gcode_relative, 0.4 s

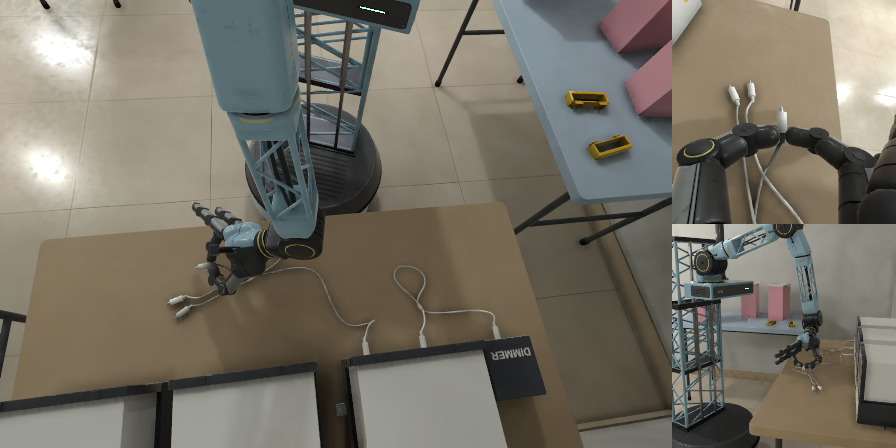R 686 -78 71, 21 -72 -66, -91 -39 14, 5, tips 0 -17 158, 30 126 156, 0 11 160, -30 124 158. Camera 859 191 883, -38 -2 -92, -22 97 7

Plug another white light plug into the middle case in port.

G91 G1 X17.7 Y42.3 Z-1.2 A0.1 B0.2 C15.2 S0.0
